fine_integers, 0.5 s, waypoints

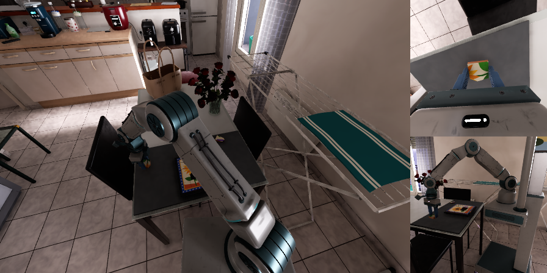R 448 438 821, 0 1 -100, 100 -1 0, 45. Base. Camera 3 147 1491, 68 -3 -74, -4 -100 0
44759,43760,82091,-22303,-22020,-125,4504,0,0,0

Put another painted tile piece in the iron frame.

42975,36174,82439,-29805,-9938,-61,4161,16,4,-5
